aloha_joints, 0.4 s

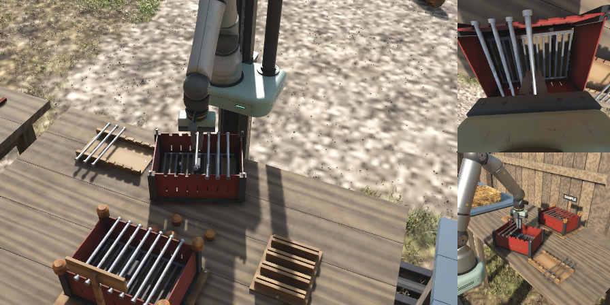R joints -19 22 -8 115 4 43 -13, 481 97 158, 0 -1 -100, 38 -93 1, 8. Torso joints 582. Base. Camera 1508 587 1189, -69 -26 -68, -38 93 3
[-0.336, 0.391, -0.140, 2.009, 0.070, 0.744, -0.234, 0.07, 0.582, 0.000, 0.000, 0.000]

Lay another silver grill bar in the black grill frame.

[-0.330, 0.422, -0.129, 2.018, 0.086, 0.703, -0.245, 0.00, 0.582, 0.000, 0.000, 0.000]
